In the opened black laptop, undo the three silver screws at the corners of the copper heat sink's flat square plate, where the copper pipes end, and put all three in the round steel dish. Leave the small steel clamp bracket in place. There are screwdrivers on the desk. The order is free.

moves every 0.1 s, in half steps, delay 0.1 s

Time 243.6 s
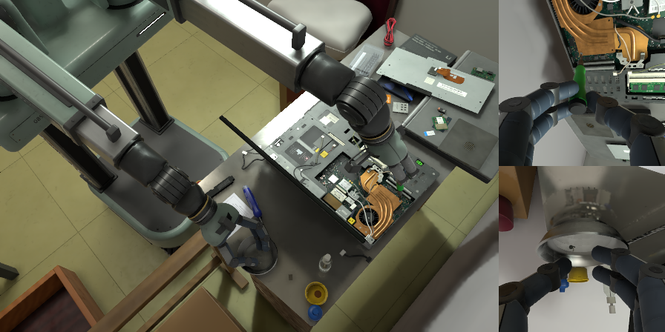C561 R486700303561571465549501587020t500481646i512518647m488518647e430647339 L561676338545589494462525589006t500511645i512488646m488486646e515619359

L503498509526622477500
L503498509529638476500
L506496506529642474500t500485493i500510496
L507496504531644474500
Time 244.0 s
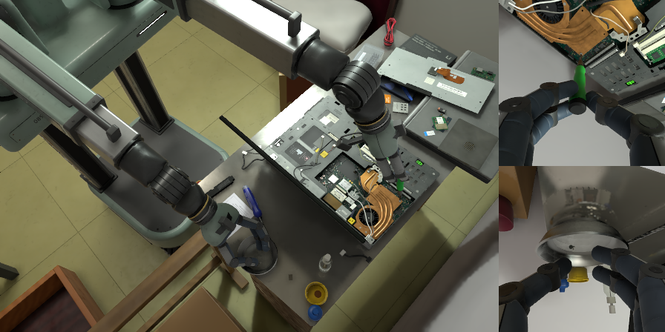C561 R486700303561571465549501587020t500481646i512518647m488518647e430647339 L561675339544586475533510594006t500511645i512488646m488486646e515621370

L508496502532644472500
L510496503529646474500
L509496499529646474500
L507496498529638476500
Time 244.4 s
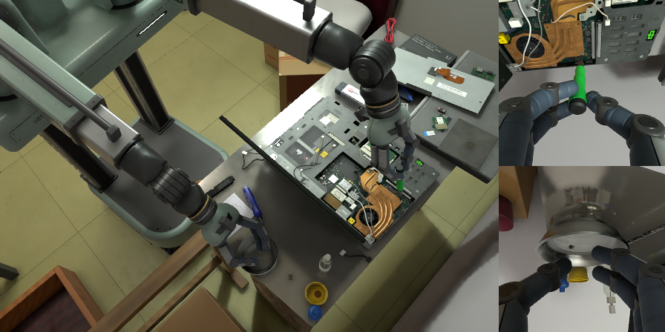C561 R486700303561571465549501587020t500481646i512518647m488518647e430647339 L562675339528587459591489539006t500511645i512488646m488487646e524620378

L505500497521600481500
L503504497509548490500
L500506500494476504500
L496506501482416515500
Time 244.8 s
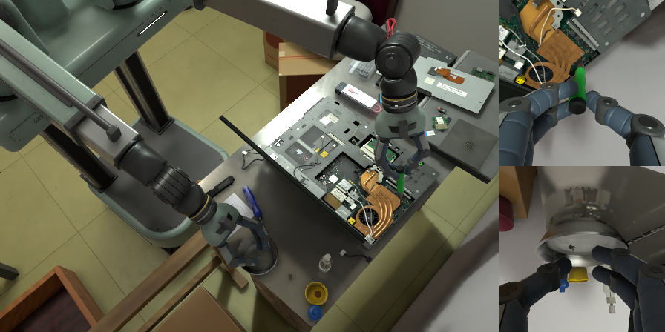C561 R486700303561571465549501587020t500481646i512518647m488518647e430647339 L563676339518588457598480502006t500511645i512488646m488487646e531620378

L491504501474376521500
L491502501470360522500
L490500499469356524500
L492498498467356523500
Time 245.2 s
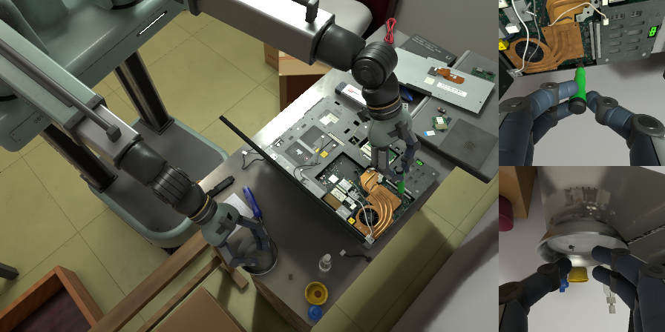C561 R486700303561571465549501587020t500481646i512518647m488518647e430647339 L562677339537586465572497569006t500511645i512488646m488487646e520622375

L491498495467356523500
L494498494467356523500
L494496494469354524500
L496496492470362522500
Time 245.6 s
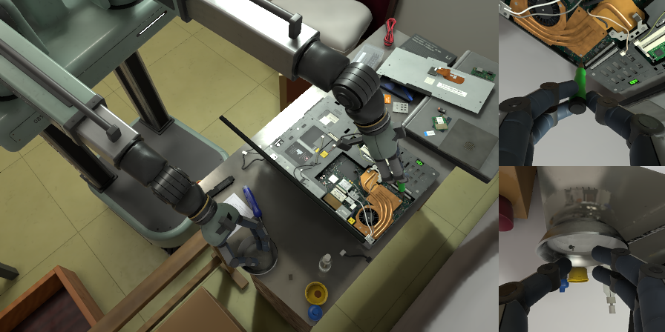C561 R486700303561571465549501587020t500481646i512518647m488518647e430647339 L561677339546587485498518598006t500511645i512488646m488487646e514622364

L497496495478400516500
L499498497489444509500
hold
hold
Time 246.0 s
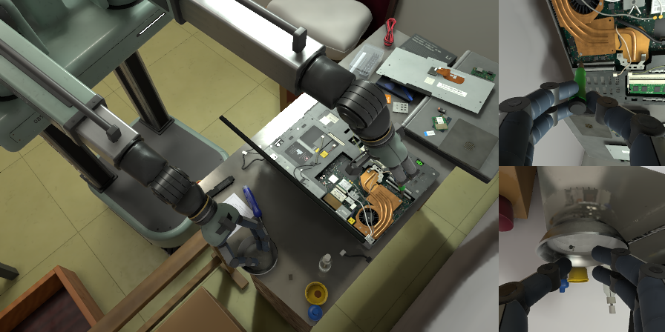C561 R486700303561571465549501587020t500481646i512518647m488518647e430647339 L561677338544590497455525586006t500511645i512488646m488487646e516620357

hold
L499498502
hold
hold
L499498502
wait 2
L499490502
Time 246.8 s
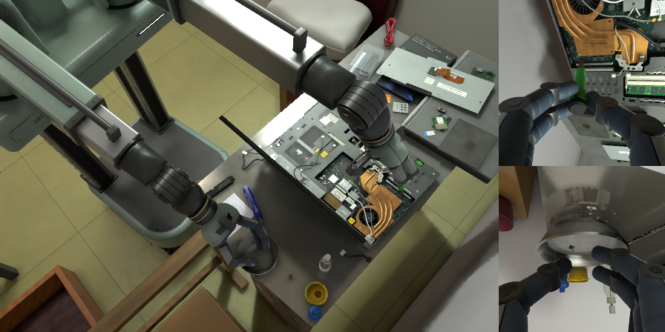C561 R486700303561571465549501587020t500481646i512518647m488518647e430647339 L561677339544590497455525586006t500511645i512488646m488487646e516620357

L497482503500506500500
L498478508504538501500
L499480510508576502500
L503486511516608497500
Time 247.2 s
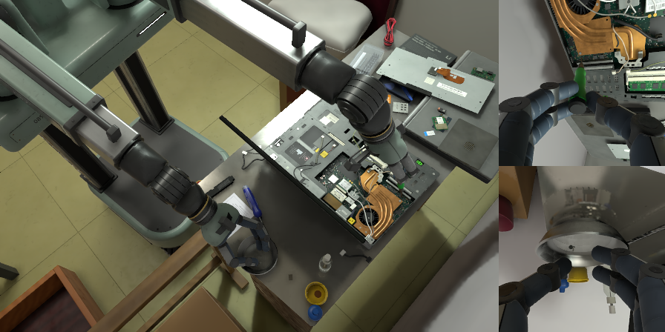C561 R486700303561571465549501587020t500481646i512518647m488518647e430647339 L560674339542590491470523593006t500511645i512488646m488487646e516618361

L503490509521620488500
L504494506525626481500
L505496504526626479500
L506498502528626479500
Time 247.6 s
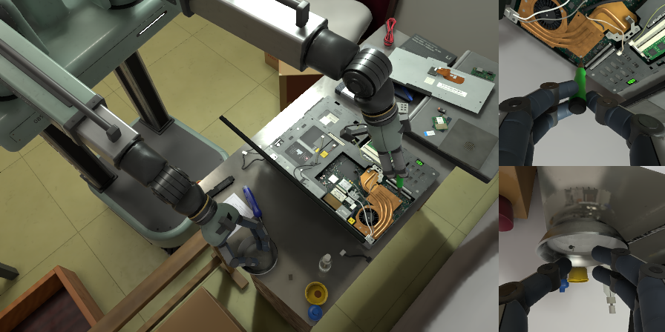C561 R486700303561571465549501587020t500481646i512518647m488518647e430647339 L561673340537589475538510592006t500511645i512488646m488487646e519617371

L508498501526626479500
L507500498526626477500
L507500498526620479500
L503502497518586485500
